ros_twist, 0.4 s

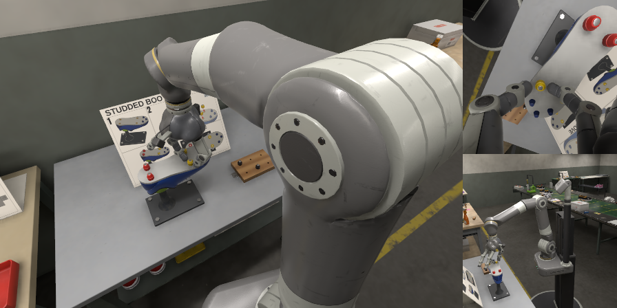R 479 148 217, 0 0 -100, 71 71 0, 24, tips 0 -25 175, 30 124 157, 0 23 178, -30 125 156. Base. Head -14 46. Camera 18 137 693, 68 -17 -72, -24 -97 0

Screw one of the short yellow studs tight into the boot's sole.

twist: {linear: {x: 0.001, y: 0.000, z: -0.002}, angular: {x: 0.00, y: 0.00, z: 0.00}}
gripper: {position: 0.015}
thumb: {thumb_x: 0.000, thumb_y: 0.008, thumb_z: 0.000}
index: {index_x: 0.000, index_y: 0.000, index_z: 0.000}
middle: {middle_x: 0.000, middle_y: -0.010, middle_z: 0.000}
ring: {ring_x: 0.000, ring_y: 0.000, ring_z: 0.000}
cmd_vel: {linear: {x: 0.000, y: 0.000}, angular: {z: 0.000}}
head: {pan: 0.00, tilt: 0.00}
